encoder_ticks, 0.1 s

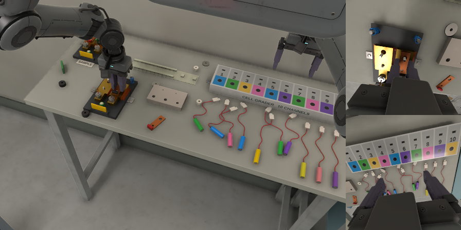R joints -9 2 -14 102 -4 -93 19, 367 -154 185, 0 0 -100, 0 -100 0, 94. L joints -22 32 -7 87 -44 -50 55, 233 370 49, 0 0 -100, -1 -100 0, 20. Torso joints 751. Base. Camera -435 -39 819, 61 20 -77, 33 -94 2
1947,2072,1883,3213,2002,987,2260,94,1800,2412,1974,3038,1549,1482,2677,20,751,0,0,2048

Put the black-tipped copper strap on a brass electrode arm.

1947,2071,1883,3213,2002,987,2260,94,1804,2411,1967,3027,1560,1487,2669,16,751,0,0,2048
